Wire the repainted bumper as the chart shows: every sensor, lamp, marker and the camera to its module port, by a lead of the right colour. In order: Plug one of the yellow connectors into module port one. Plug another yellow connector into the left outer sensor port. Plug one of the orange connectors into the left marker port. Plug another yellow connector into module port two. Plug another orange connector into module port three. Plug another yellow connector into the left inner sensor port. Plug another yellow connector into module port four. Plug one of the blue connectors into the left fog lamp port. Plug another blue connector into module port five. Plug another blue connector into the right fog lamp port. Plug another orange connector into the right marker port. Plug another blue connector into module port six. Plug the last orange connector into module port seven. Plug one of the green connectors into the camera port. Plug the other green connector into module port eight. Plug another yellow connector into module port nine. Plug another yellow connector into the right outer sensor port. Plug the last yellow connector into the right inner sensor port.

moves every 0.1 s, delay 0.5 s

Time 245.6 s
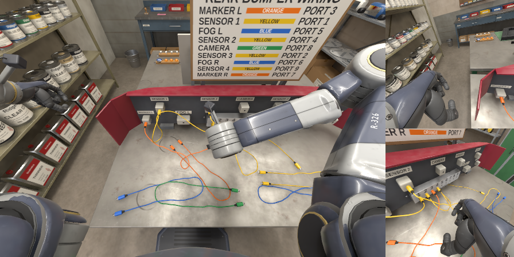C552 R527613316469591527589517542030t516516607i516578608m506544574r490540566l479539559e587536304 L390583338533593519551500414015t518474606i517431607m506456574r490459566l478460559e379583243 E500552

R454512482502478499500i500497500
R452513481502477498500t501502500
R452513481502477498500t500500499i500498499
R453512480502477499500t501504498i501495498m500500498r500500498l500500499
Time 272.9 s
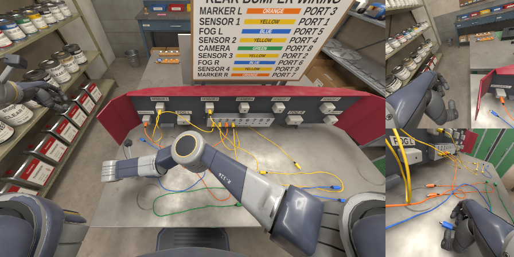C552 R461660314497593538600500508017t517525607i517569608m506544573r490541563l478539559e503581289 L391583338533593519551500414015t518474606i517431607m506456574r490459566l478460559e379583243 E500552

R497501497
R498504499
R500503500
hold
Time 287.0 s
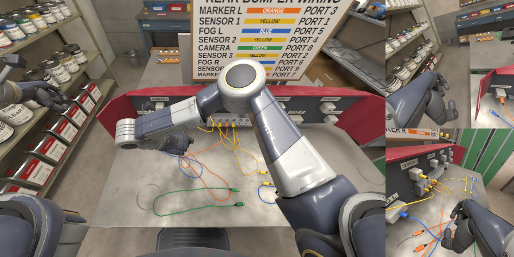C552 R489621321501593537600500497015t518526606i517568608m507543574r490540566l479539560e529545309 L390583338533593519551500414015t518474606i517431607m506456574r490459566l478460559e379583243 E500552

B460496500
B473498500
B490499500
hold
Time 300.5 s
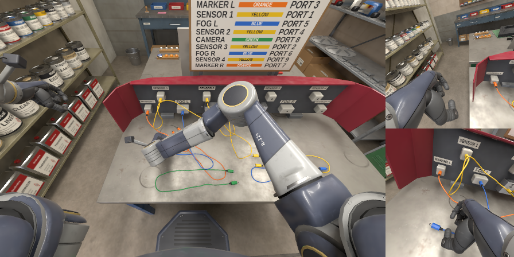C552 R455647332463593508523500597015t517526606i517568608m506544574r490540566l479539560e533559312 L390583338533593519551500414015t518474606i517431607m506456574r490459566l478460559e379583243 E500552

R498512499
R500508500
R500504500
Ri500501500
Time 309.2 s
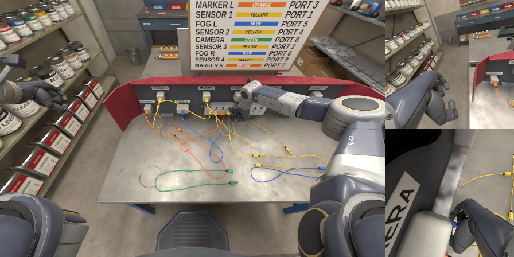C552 R560642383450578537582557490002t518535605i519558607m506546563r490544556l478542551e598561302 L390583338532593519551500414015t518474606i517431607m506456574r490459566l478460559e379583243 E500552

R501499498t502516492i504484490
Rt502518490i504482488
R501500498t502519489i504482487
R501500498
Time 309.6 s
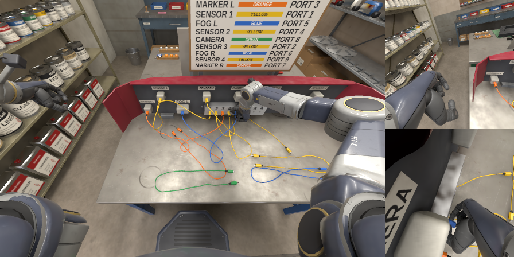C552 R561641382449578538581557491002t519534606i519557607m506546563r490544556l478542551e600561300 L390583338533593519551500414015t518474606i517431607m506456574r490459566l478460559e379583242 E500552

hold
Rt501514493i503486491
R501500497t501505498i501495498
R501500496t500499500i500501500
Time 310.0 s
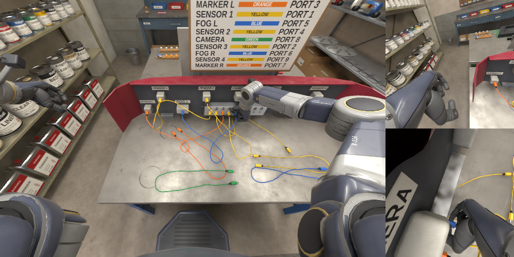C552 R561641382449578538581557491002t519534606i518557608m506546563r490543555l478542550e600561300 L390583337533593519551500414015t518474606i517431607m506456574r490459566l478460559e379583242 E500552

Rt500498500i500502500
R501500496t500497499i500502499
Rt500496501i500503499
Rt498492500i499509499m500499505r500498504l500498504
Rt498495500i499507500m500499506l500499503
Rt498498500m500500506r500498507l501498505
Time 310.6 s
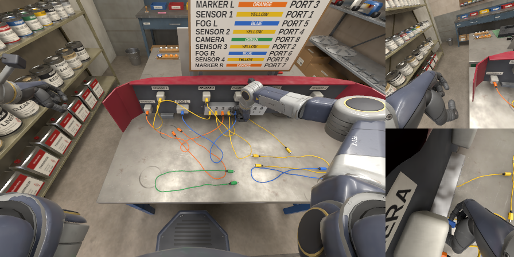C552 R560641382449578538581557491004t520533606i519559608m506546563r490543555l478542550e600561300 L390583338533593519551500414015t518474606i517431607m506456574r490459566l478460559e379583242 E500552

R501499499m500500506r500499504
R503497498m500499505r500500504l500500502
R504494497r500500502l500500502
R507488492m500499502r500500502
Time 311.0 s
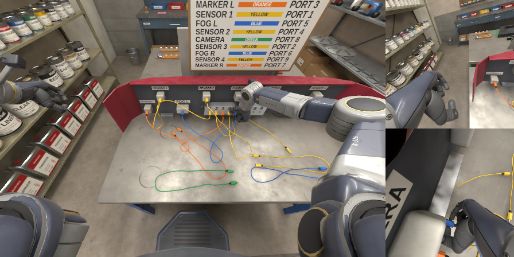C552 R561642381450578537582557491012t519528606i518564607m506545564r490543557l478541551e600561300 L390583338533593519551500414015t518474606i517431607m506456574r490459566l478460559e379583243 E500552

R509484486r500500502l500500502
R511481478500502500500l500500502
R513480470499504499500r500499501
R520483465498508497500
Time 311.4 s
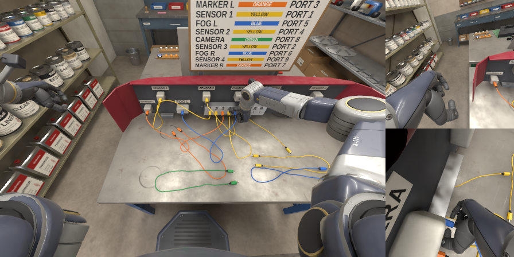C552 R561641381450578538582557491015t517526606i518568607m506544572r490541563l479539556e600560300 L390583338533593519551500414015t518474606i517431607m506456574r490459566l478460559e379583242 E500552

R527489463498513495500
R534493463497518493500
R540496465496521492500
R543497466496522491500e509491485
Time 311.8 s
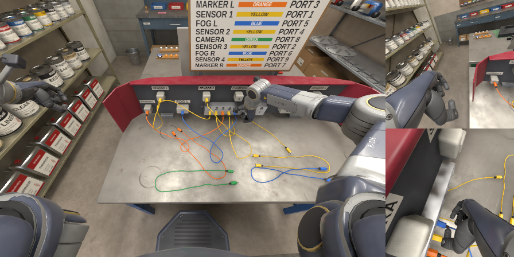C552 R565635375450578538581557490015t517526606i518568607m506543574r490541566l478539559e606555295 L390583338533593519551500414015t518474606i517431607m506456574r490459566l478460559e379583242 E500552

R543498466496522491500e512502483
R543497466496522491500e511504484
R543498466495523492500
R543501467494523492500
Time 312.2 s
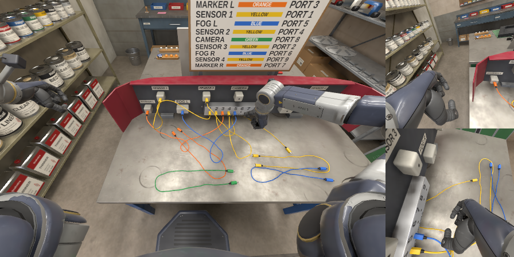C552 R576630360464582544582551473015t517526606i518568607m506543574r490540566l478539559e613546286 L390583338533593519551500414015t518474606i517431607m506456574r490459566l478460559e379583243 E500552

R542504468494522493500
R542507468493522494500
R543509468491523495500
R543510469491523495500
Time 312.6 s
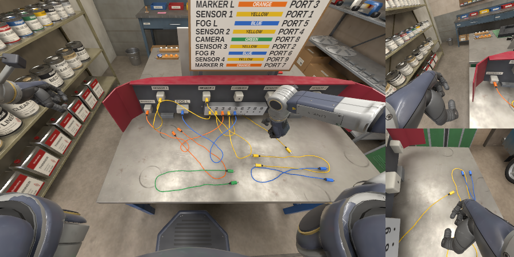C552 R596629346491588547574538444015t517526606i518568607m506543574r490540566l478539559e618545278 L390583338533593519551500414015t518474606i517431607m506456574r490459566l478460559e378583243 E500552

R542511469491522495500
R542511469491522496500
R542511470492521496500
R536513474493518496500
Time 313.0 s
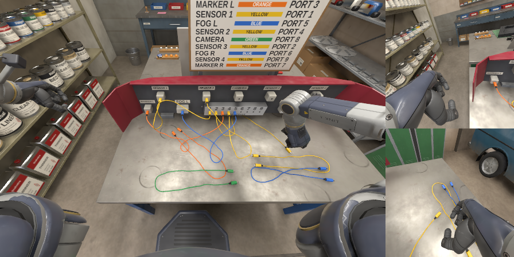C552 R615630331515592538553525419015t517526606i518568607m506543574r490540566l478539559e621544273 L390583338533593519551500414015t518474606i517431607m506456574r490459566l478460559e379583243 E500552

R528516479494515497500
R517519487496509498500
R508520493498504499500
R503515497
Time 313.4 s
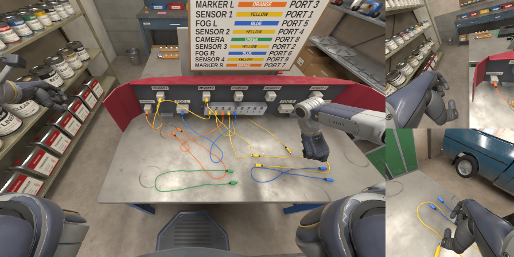C552 R635635317530594517524510403015t517526606i518568607m506543574r490540566l478539559e622548271 L390583338532593519551500414015t518474606i517431607m506456574r490459566l478460559e378583243 E500552

R501509498500501499500
R500504499
hold
hold
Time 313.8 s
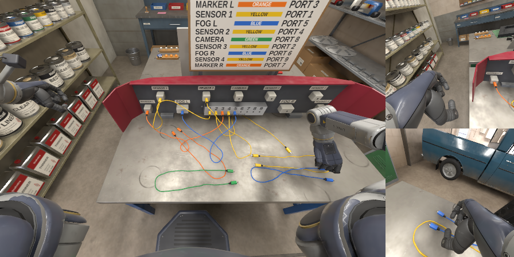C552 R647642308536593501502500400015t517526606i518568607m506543574r490540566l478539559e622555272 L390583338532593519551500414015t518474606i517431607m506456574r490459566l478460559e378583243 E500552

hold
hold
R499500500
hold
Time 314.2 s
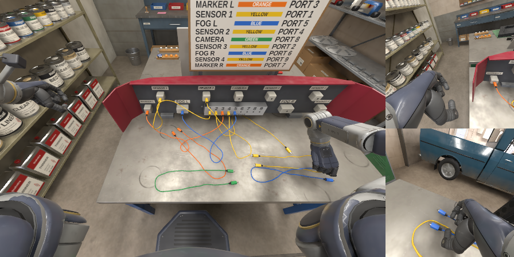C552 R648647307537593499500499400015t517526606i518568607m506543574r490540566l478539559e622559273 L390583338532593519551500414015t518474606i517431607m506456574r490459566l478460559e378583243 E500552

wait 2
R508504503
R516509507501501500500
R519513509501502500500
R518515509
R512515505
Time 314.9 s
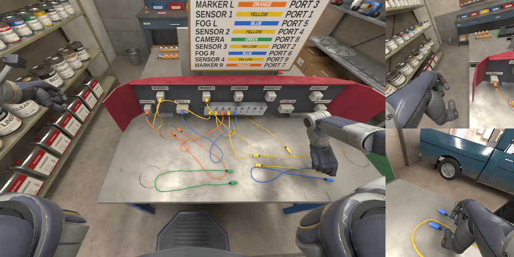C552 R648647307537593500500500400015t517526606i518568607m506543574r490540566l478539559e622559273 L390583338532593519551500414015t518474606i517431607m506456574r490459566l478460559e378583243 E500552

R504513501
R500510501
R498507503
R496507503i499501502
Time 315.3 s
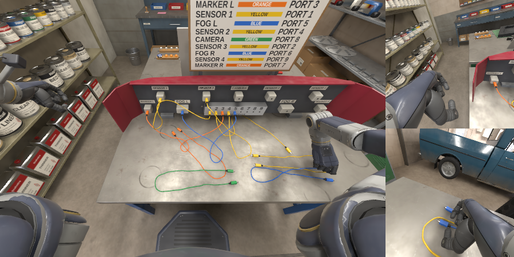C552 R655652311537593500498500400015t517526606i518568607m506543574r490540566l478539559e620563276 L390583338532593519551500414015t518474606i517431607m506456574r490459566l478460559e378583243 E500552

R494509503i499502503
R494511502
R495513501i498504505
Ri498506506
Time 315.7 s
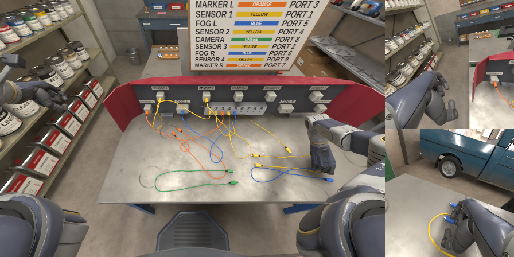C552 R657657312537593499498500400014t517526606i518567606m506543574r490540566l478539559e618569280 L390583338532593519551500414015t518474606i517431607m506456574r490459566l478460559e379583243 E500552

R496512501i497507507
Ri497508507
Ri496509508
Ri496510509
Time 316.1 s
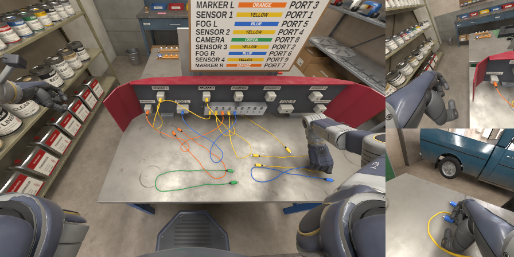C552 R657657314538592499498500400013t517526606i519564604m506543574r490540566l478539559e617570282 L390583338533593519551500414015t518474606i517431607m506456574r490459566l478460559e379583243 E500552

R494508501i496511509
R492504500i496512509
R492497500
R493491499i497510506
R494489499501501500500i498504502
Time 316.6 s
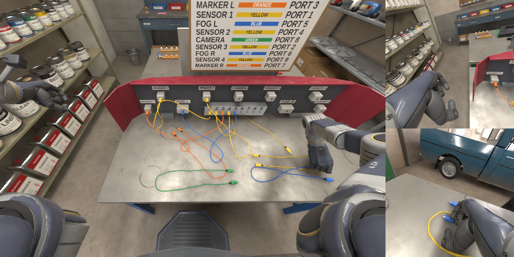C552 R657657314539592499498499400013t517526606i518565604m506543574r490540566l478539559e617571282 L390583338533593519551500414015t518474606i517431607m506456574r490459566l478460559e379583244 E500552

R495488498i501494496
R497492498i502492495
Ri502494496
Ri501497498
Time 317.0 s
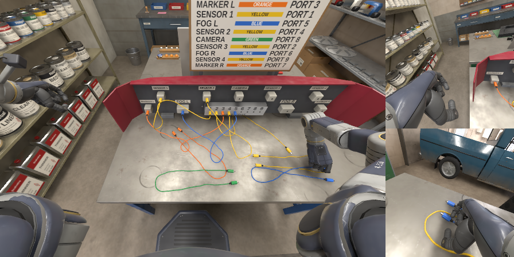C552 R654656314537593499499499400017t517526606i516572611m506543574r490540566l478539559e618568281 L390583338533593519551500414015t518474606i517431607m506456574r490459566l478460559e379583243 E500552

Ri500499499
hold
hold
R503502493500499500500
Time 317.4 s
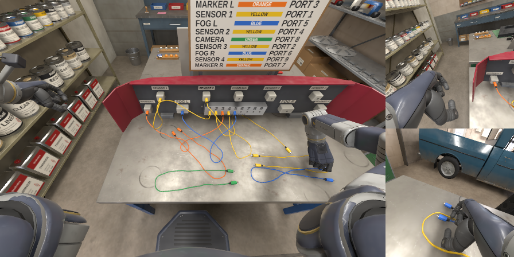C552 R652652314537593499498500400016t517526606i517570609m506543574r490540566l478539559e618565279 L390583338532593519551500414015t518474606i517431607m506456574r490459566l478460559e378583243 E500552

R507506487500498500500
R510511486
R509515488500499500500
R506514493
R503510497
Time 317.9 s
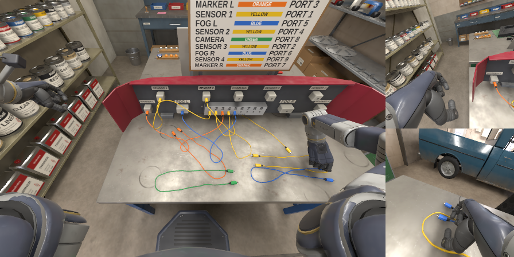C552 R651652314537593499498500400015t517526606i517568608m506543574r490540566l478539559e618565279 L390583338532593519551500414015t518474606i517431607m506456574r490459566l478460559e378583243 E500552

R500505499
hold
hold
hold
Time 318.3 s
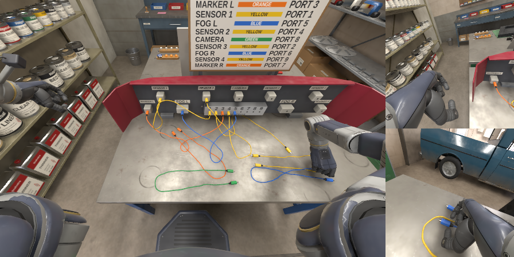C552 R655656309537593500500500400015t517526606i517568608m506543574r490540566l478539559e620567276 L390583338532593519551500414015t518474606i517431607m506456574r490459566l478460559e378583243 E500552

hold
Rt500504500i500495500
hold
Rt500504500i500495500
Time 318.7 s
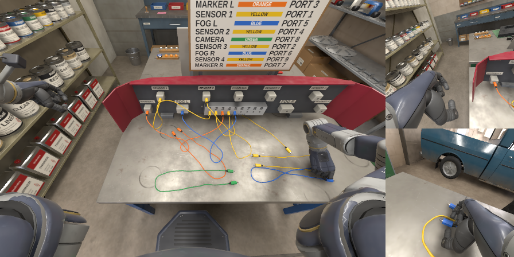C552 R656659308537593500500500400015t517526606i517568608m506543574r490540566l478539559e620569276 L390583338532593519551500414015t518474606i517431607m506456574r490459566l478460559e378583243 E500552

Ri501495500
Rt500502500i501495500
Rt500502500i501495500
Rt500503500i500495500
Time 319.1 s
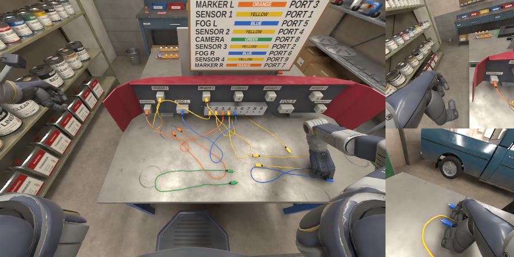C552 R656659308537593500500500400014t517527606i517567608m506543574r490540566l478539559e619569276 L390583338532593519551500414015t518474606i517431607m506456574r490459566l478460559e378583243 E500552

Rt500500499i500499500
Rt501508496i501492495m500500498r500501499l501500499
Rt502516492i503485490m500500497r500500497l501500497
Rt503520489i505481487m500500497
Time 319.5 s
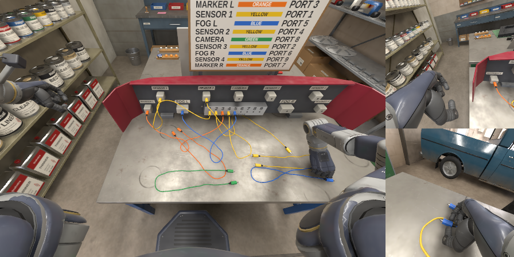C552 R656659308537593500500500400006t517531607i518560608m506543574r490540566l478539559e620569276 L390583338532593519551500414015t518474606i517431607m506456574r490459566l478460559e378583243 E500552

Ri504481487m500500497r500500497l501500497
R500498499t502520488m500500497r500500497
R500495499i504480487m500500497r500500497l500500498
R500488499m500500497r500500497l500500498
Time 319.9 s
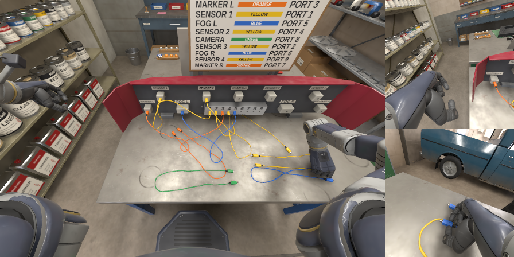C552 R656659308537593500500500400003t517532606i518558608m506543574r490540566l479539559e620569276 L390583338532593519551500414015t518474606i517431607m506456574r490459566l478460559e378583243 E500552

R500478499
R500469499i504480486m500500497r500501497l500501498
R500463499
R500465499
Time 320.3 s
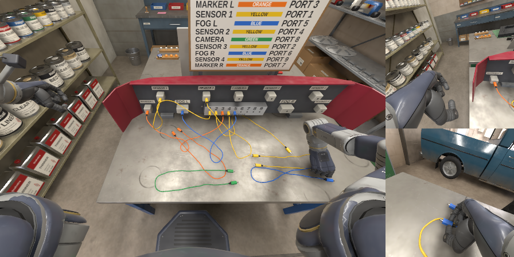C552 R656659308537593500500500400001t518534606i519558608m507543570r490540562l479539556e620568276 L390583338532593519551500414015t518474606i517431607m506456574r490459566l478460559e378583243 E500552

R500474498m500501498r499501499l500501499
R500485499
R500494499
Rm500501499r500501499l500501499
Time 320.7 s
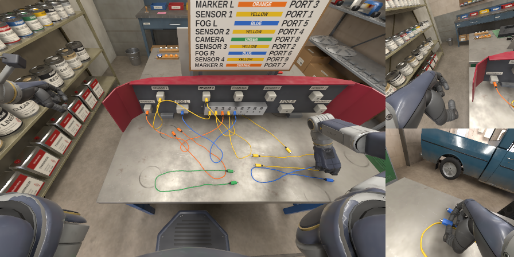C552 R656650308538593500500500400001t518534606i519557609m507543566r491540559l479540553e621562274 L390583338532593519551500414015t518474606i517431607m506456574r490459566l478460559e378583243 E500552

hold
hold
hold
R498498502501497500500
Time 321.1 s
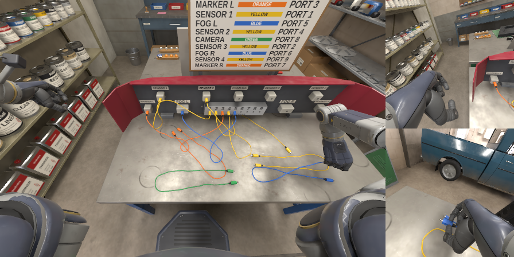C552 R656639308537593500500500400002t518534606i518557609m507544563r490541557l478541552e623554272 L390583338532593519551500414015t518474606i517431607m506456574r490459566l478460559e378583243 E500552

R497496507501492500500
R494492513502485501500
R492490518504479501500
R490488522505475501500e501485494
R489487525505473501500e501486493
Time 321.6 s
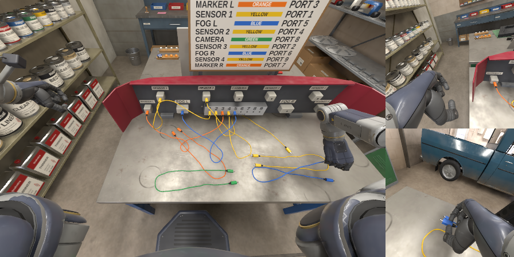C552 R656638308537593500500500400002t518534606i518557609m507545563r490542556l478542551e622554272 L390583338532593519551500414015t518474606i517431607m506456574r490459566l478460559e378583243 E500552

R489487527504472502500
R490488527504472502500
R490491527504472503500
R490495527504472504500
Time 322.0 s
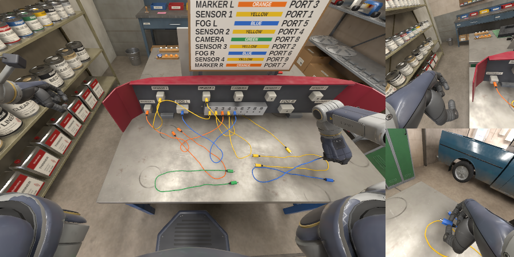C552 R653635315535593513525504403002t518534606i518557609m507545563r490542556l478542551e623549270 L390583338532593519551500414015t518474606i517431607m506456574r490459566l478460559e378583243 E500552

R490499527504472504500
R490504528503472504500
R490506529502472504500
R491507529502472504500
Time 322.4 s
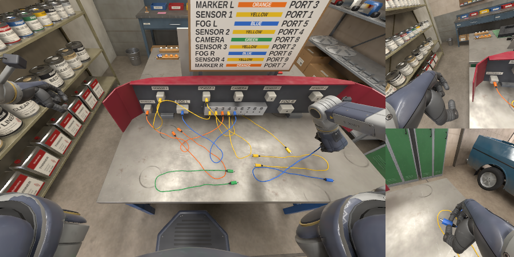C552 R648630328522592531563511423002t518534606i518557609m507545563r490542556l478542551e623543267 L390583338532593519551500414015t518474606i517431607m506456574r490459566l478460559e378583243 E500552

R491508529502473504500
R492508529502476504500
R494509528502482503500
R496511526501488502500
